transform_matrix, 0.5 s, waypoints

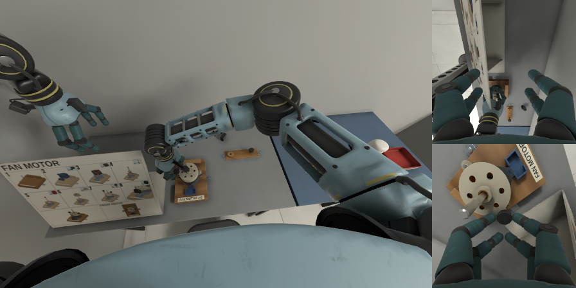R 375 133 910, 5 6 -100, -77 63 0, 25, tips 18 -21 131, 19 21 131, -19 9 128, -19 -9 128. L 420 312 1115, 0 0 -100, 100 -3 0, 77, tips 18 47 131, 19 -47 131, -19 -47 131, -19 46 131. Base. Head -8 57. Camera 123 -7 1454, 53 -8 -84, -14 -99 0
right matrix: -0.632 -0.773 0.055 0.375 -0.770 0.635 0.064 0.133 -0.084 -0.002 -0.996 0.910; gripper: 0.025; thumb: 0.018 -0.021 0.131; index: 0.019 0.021 0.131; middle: -0.019 0.009 0.128; ring: -0.019 -0.009 0.128
left matrix: 0.029 1.000 0.000 0.420 1.000 -0.029 -0.002 0.312 -0.002 0.000 -1.000 1.115; gripper: 0.077; thumb: 0.018 0.047 0.131; index: 0.019 -0.047 0.131; middle: -0.019 -0.047 0.131; ring: -0.019 0.046 0.131
base: 0.000 0.000 0.000
head: -0.139 0.998

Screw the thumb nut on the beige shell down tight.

right matrix: 0.580 -0.813 -0.049 0.353 -0.810 -0.582 0.070 0.134 -0.086 -0.001 -0.996 0.910; gripper: 0.026; middle: -0.019 0.019 0.130; ring: -0.019 -0.019 0.130
left matrix: 0.029 1.000 0.000 0.420 1.000 -0.029 -0.001 0.312 -0.001 0.000 -1.000 1.115; index: 0.019 -0.046 0.131; middle: -0.019 -0.046 0.131
